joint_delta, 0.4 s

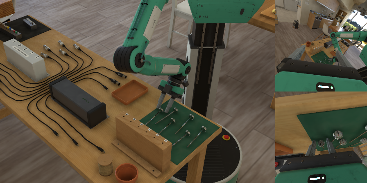R joints 59 23 -147 121 -164 100 -5, 262 -248 21, 47 -40 -79, 65 76 0, 37. L joints 53 33 -34 89 117 -77 140, 627 100 500, -11 -95 -28, -97 4 24, 110. Torso joints 845. Camera 1491 -374 1109, -78 0 -63, 1 100 0

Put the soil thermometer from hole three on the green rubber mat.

R536509516607528575505539
